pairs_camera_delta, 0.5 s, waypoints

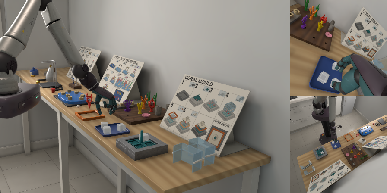R -192 74 1571, -3 97 26, 97 -4 25, 33, tips 15 23 124, 24 71 126, 6 71 125, -10 40 66, -21 39 60. Base. Camera 573, 3 -97 -25

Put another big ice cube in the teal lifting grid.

position x=-6 y=+40 z=+29 rotation rx=-0.5 ry=+0.1 rz=-0.2 grip=+11 thumb thumb_x=+0 thumb_y=-6 thumb_z=+0 index index_x=+0 index_y=+5 index_z=+0 middle middle_x=+0 middle_y=+6 middle_z=+0 ring ring_x=+0 ring_y=+0 ring_z=+0 little little_x=+0 little_y=+0 little_z=+0
